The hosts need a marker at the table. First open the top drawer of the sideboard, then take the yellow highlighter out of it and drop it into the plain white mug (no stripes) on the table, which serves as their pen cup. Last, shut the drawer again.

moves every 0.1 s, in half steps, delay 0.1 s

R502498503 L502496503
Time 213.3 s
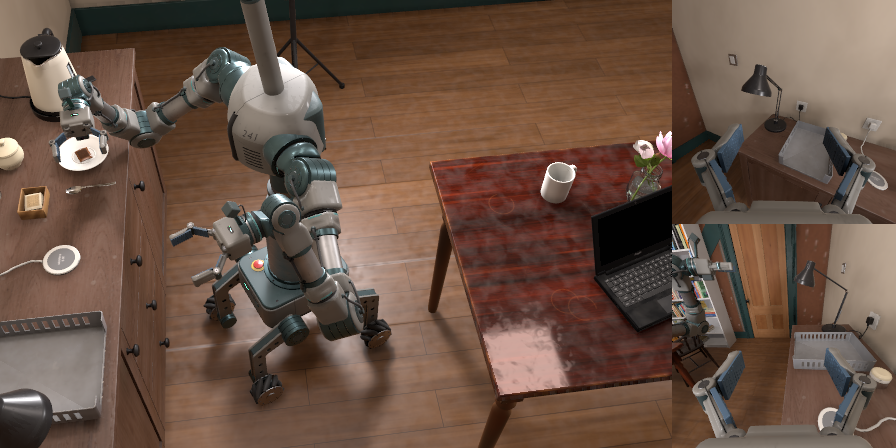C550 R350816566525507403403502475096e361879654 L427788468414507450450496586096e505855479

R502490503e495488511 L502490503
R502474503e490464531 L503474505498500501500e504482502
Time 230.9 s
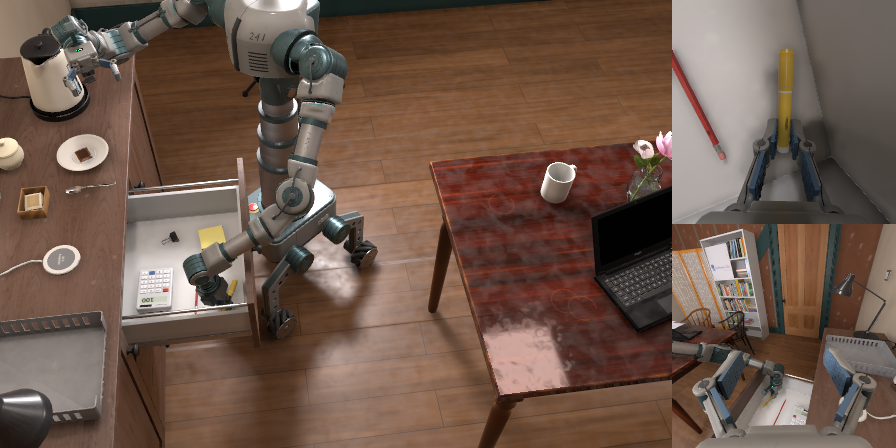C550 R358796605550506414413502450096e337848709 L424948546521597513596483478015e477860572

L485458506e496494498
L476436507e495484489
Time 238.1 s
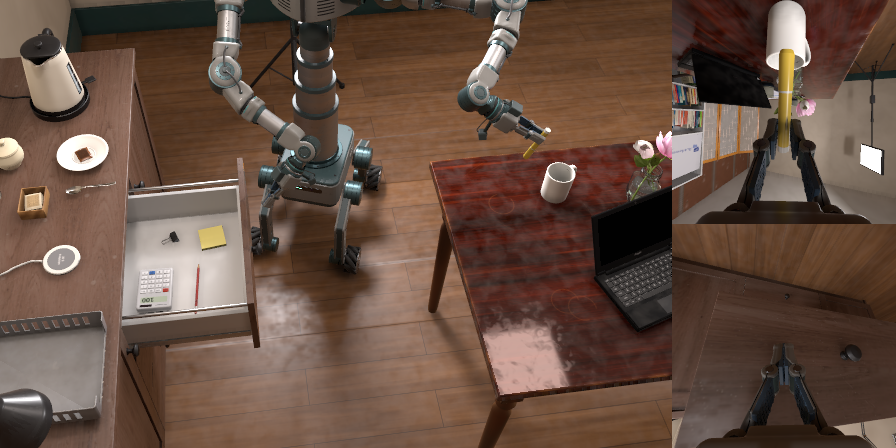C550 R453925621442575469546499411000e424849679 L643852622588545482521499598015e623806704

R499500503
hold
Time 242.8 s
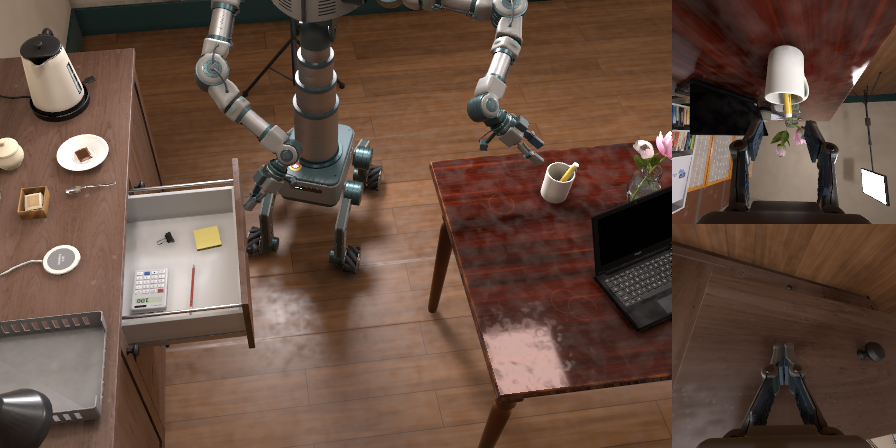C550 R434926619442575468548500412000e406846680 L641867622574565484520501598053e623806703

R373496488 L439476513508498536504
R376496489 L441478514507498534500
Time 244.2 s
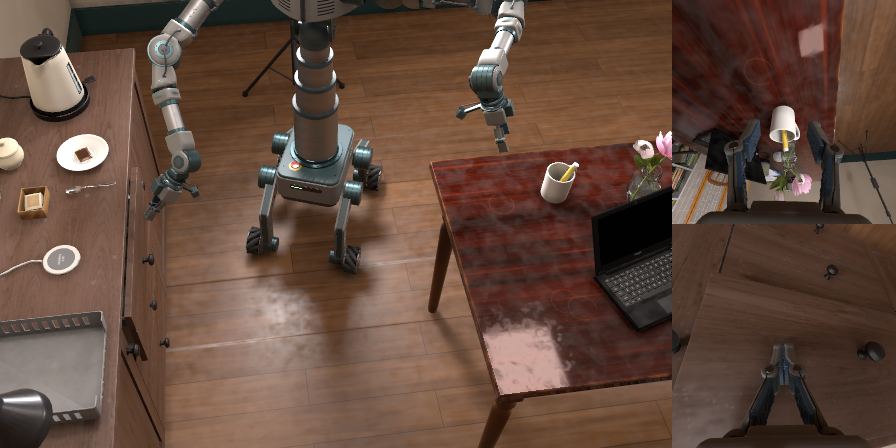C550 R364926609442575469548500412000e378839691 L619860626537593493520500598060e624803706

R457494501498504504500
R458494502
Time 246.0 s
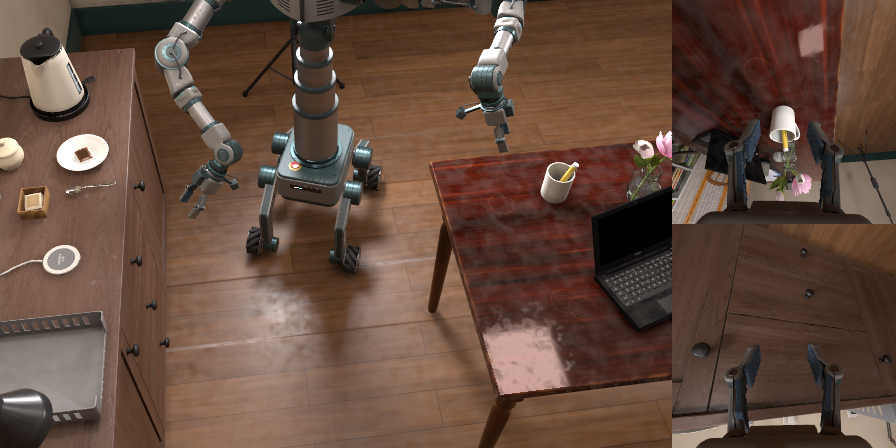C550 R395921614440574468547500412060e385838685 L619861626537593493520500598060e624803706

hold
hold
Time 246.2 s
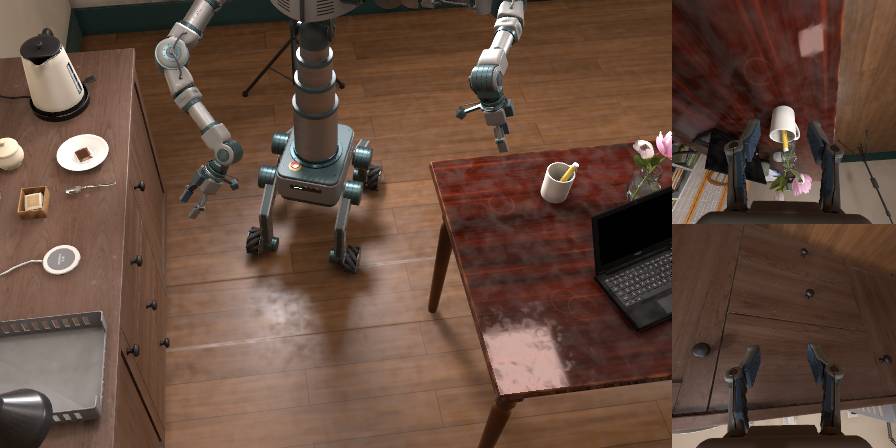C550 R395921614440574468547500412060e385838685 L619860626537592493520500598060e624803706

hold
hold
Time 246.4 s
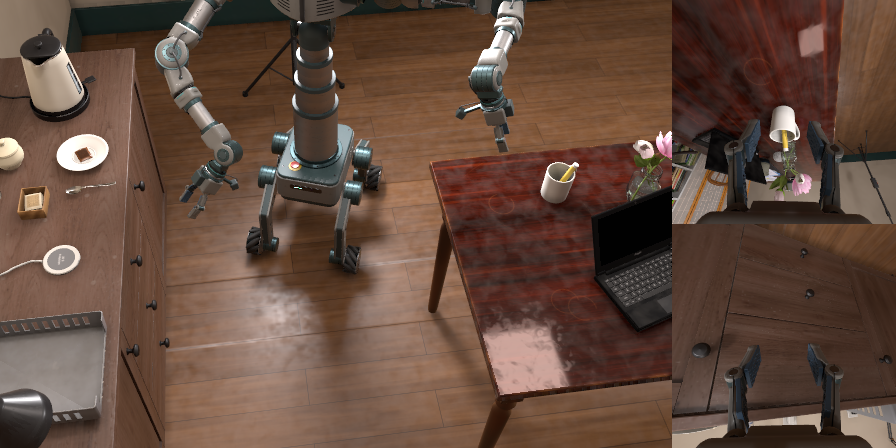C550 R394921614440574468547500412060e385838685 L619860626537592493520500598060e624803706

hold
hold
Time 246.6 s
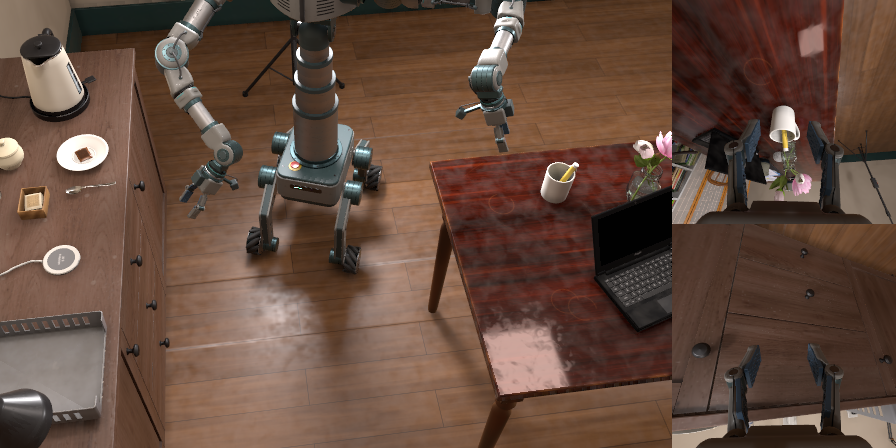C550 R394921614440574468547500412060e384838685 L619860626537593493520500598060e624803706

hold
hold
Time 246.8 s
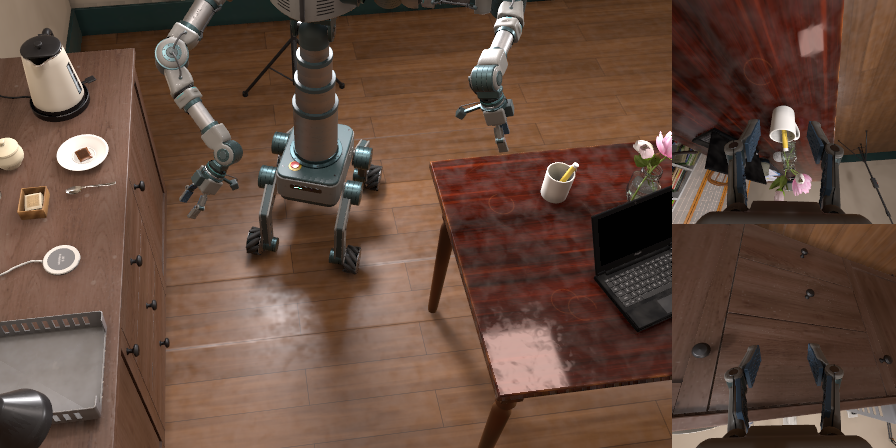C550 R394921614440574468547500412060e384838685 L619860626537592493520500598060e624803706

done
